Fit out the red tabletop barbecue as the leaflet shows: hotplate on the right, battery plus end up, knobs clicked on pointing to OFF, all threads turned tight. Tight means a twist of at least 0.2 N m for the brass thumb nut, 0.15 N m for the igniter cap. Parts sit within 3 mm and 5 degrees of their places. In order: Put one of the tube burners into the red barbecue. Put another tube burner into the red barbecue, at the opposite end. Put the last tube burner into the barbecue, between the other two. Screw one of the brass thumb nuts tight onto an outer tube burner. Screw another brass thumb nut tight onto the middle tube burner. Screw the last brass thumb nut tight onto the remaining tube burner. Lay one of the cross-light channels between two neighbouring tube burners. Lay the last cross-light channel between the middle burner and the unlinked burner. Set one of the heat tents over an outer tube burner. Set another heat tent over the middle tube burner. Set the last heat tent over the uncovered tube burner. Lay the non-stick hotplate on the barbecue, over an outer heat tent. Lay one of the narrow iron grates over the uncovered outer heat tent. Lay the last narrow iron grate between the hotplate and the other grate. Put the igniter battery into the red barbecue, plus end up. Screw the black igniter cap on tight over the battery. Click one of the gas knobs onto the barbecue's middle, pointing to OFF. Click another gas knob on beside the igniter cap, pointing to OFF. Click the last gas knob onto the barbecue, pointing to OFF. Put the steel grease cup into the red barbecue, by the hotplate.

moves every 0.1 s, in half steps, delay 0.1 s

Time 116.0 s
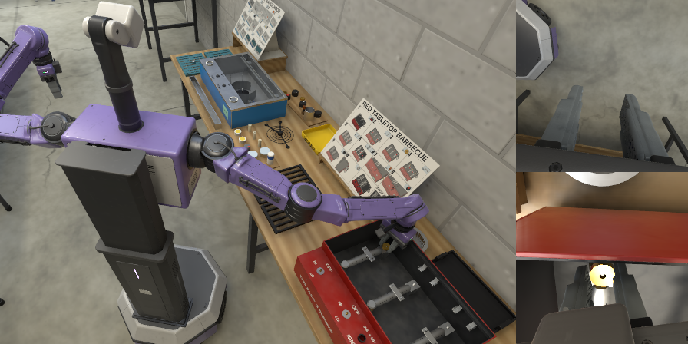C547 R623742396500600500552500415025e540677390 L314687520500600500455500589040e284673453

R500500500500638500500
R500500500500638500500e502486500
R500500500500638502500
R500498500500636502500
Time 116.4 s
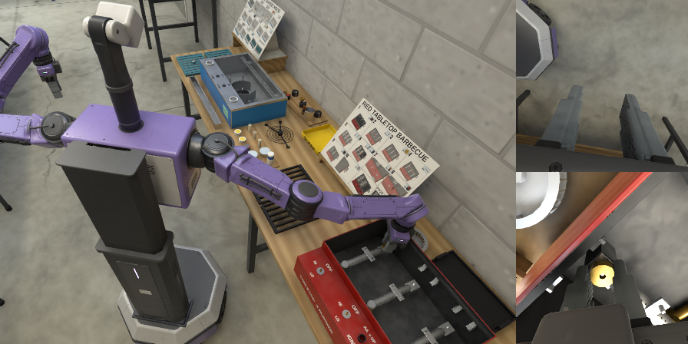C547 R623742396500600500473500404024e540674390 L314687520500600500455500589040e284673453

R500498500500636500500e504482502
R500498500500636500500
R500498500500638500500
R500498500500638500500e500486502
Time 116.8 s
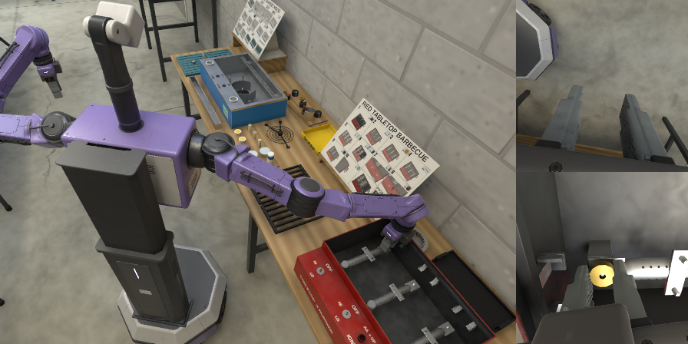C547 R623742395500600500411500454024e541672390 L314687520500600500455500589040e284672453

R500498500500638500500
R500498500500636500500
R502498500500612500500
R502498500500568500500
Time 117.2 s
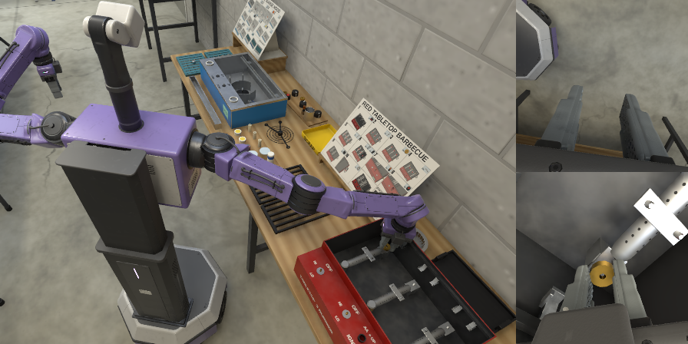C547 R623742395500600500406500534024e541669391 L314687520500600500455500589040e284672453

R502498500500528500500
hold
hold
hold
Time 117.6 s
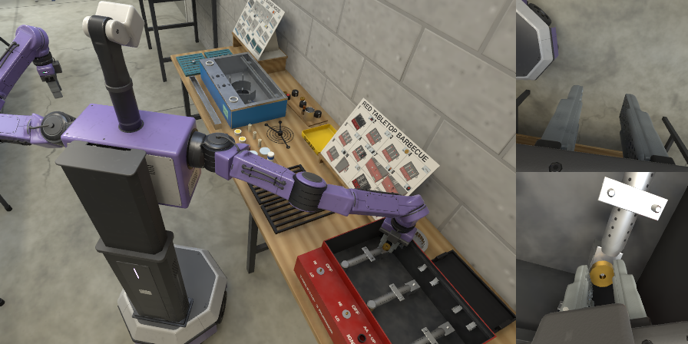C547 R623742395500600500420499561024e542667392 L314687520500600500455500589040e284672453

R502498500500500498510
R502498500500500498507
hold
hold
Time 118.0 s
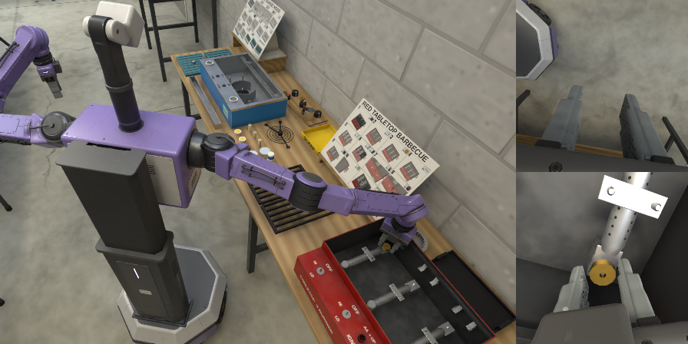C547 R623742396500600500421500561031e542667391 L314687520500600500455500589040e284672453

R500500500500474500500
R500500500500432500500e498516500
R500500500498392500500
R500500500498370500500
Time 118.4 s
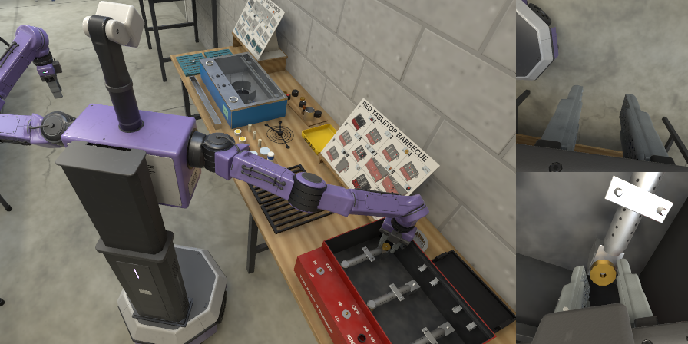C547 R623742396500600500413500549031e542668391 L314687520500600500455500589040e284672453

R500500500500364500500
R500500500500364500500e495522495
R500500500500366500500
R500500500500366500500
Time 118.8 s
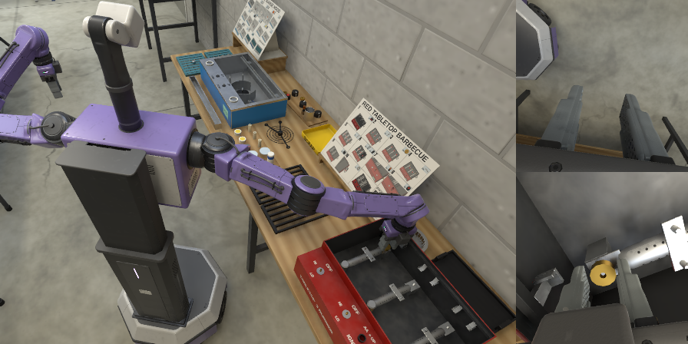C547 R623742396500600500404500473031e541671391 L314687520500600500455500589040e284672453

R498500500500364500500
R498500500500364500500e496518498
R500500500500364500500
R500500500500366500500
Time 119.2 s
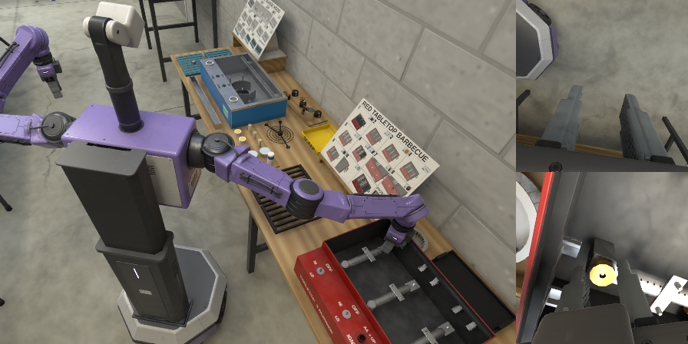C547 R623742396500600500453500411031e541674390 L314687520500600500455500589040e284673453

R500500500500366500500
R500500500498364498500e498518498
R500500500500364498500
R500500500500364500500
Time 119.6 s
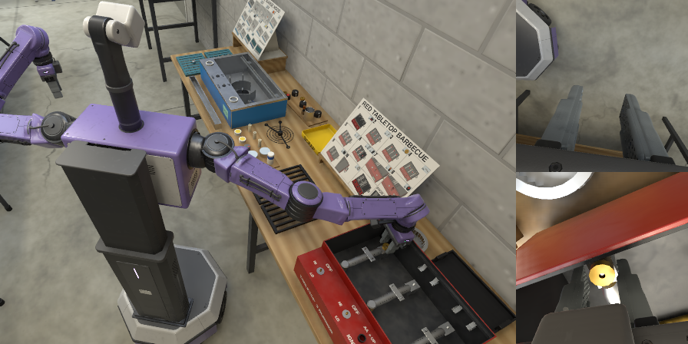C547 R623742396500600500532500405031e540676390 L314687520500600500455500589040e284672453

R500500498500366500500e498512502
R500500500498364500500
R500500500498364498500e496518498
R500500502500364500500
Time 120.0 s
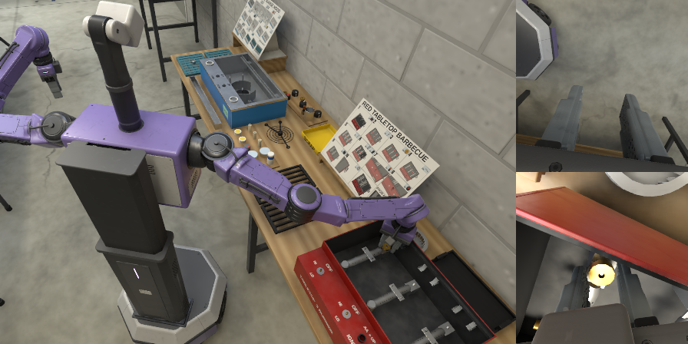C547 R623742395500600500591500458031e540679390 L314687520500600500455500589040e284673453

R500500500500390500500
R500500498500432500500
hold
hold
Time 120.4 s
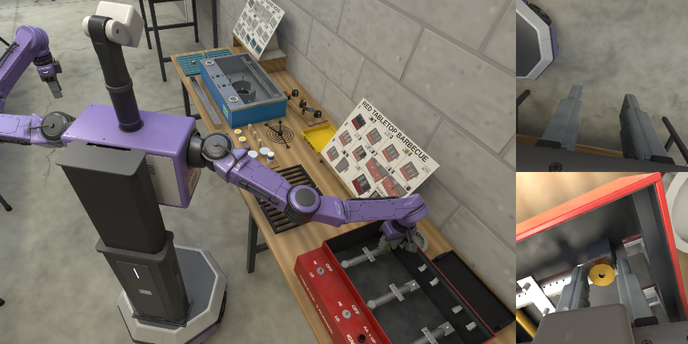C547 R623742396500600500597500525031e540681390 L314687520500600500455500589040e284672453

hold
R500500502500502500483
hold
hold
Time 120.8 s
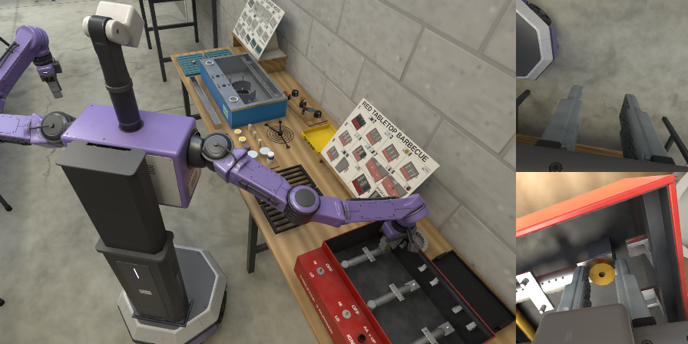C547 R623742395500600500596500527025e540681390 L314687520500600500455500589040e284672453

hold
R500500500500506500500
R500500500500542500500
R500500500500586500500e498498498
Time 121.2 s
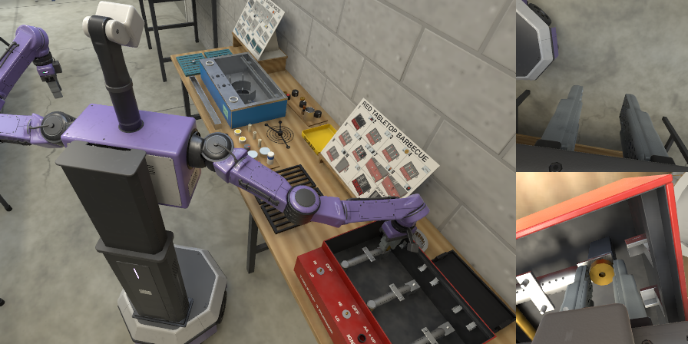C547 R623742396500600500597500525025e540681390 L314687520500600500455500589040e284672453

R500500500500618500500
R500500500500628500500
R502500500500630500500
R502500500500630500500e502488500
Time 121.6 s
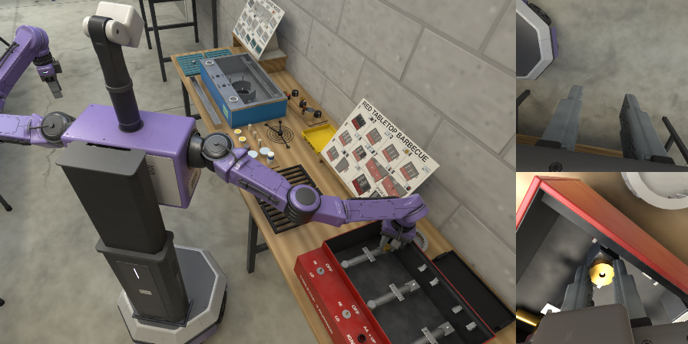C547 R623742396500600500592500460024e540679390 L314687520500600500455500589040e284673453

R502500500500632500500
R502500500500632500500
R502500500500632500500e500486500
R502500500500630500500
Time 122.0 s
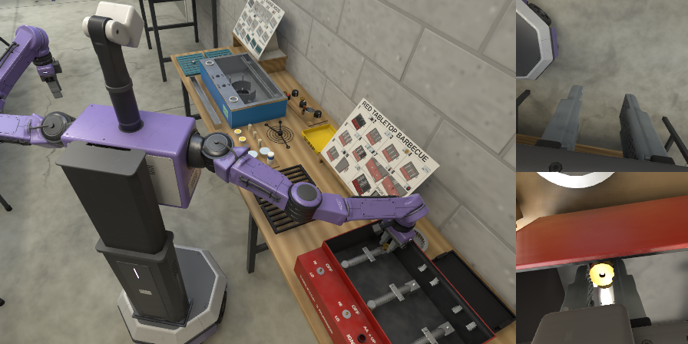C547 R623742396500600500536500407024e540677390 L314687520500600500455500589040e284673453

R502500500500630500500
R502500500500630500500e502488502
R502500500500632500500
R502500500500632500500
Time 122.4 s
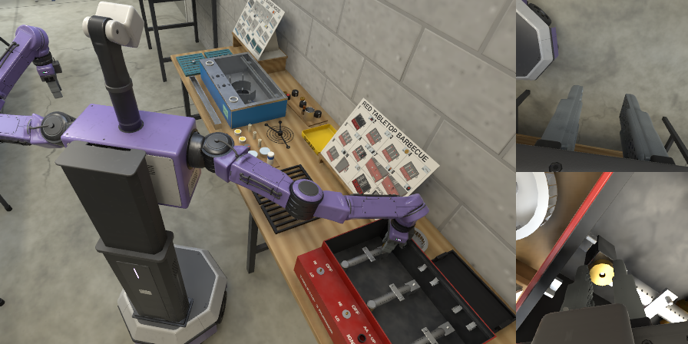C547 R623742396500600500460500408024e541674390 L314687520500600500455500589040e284673453

R502500500500632500500
R502500500500630500500e500486502
R502500500500630500500
R502500500500624500500
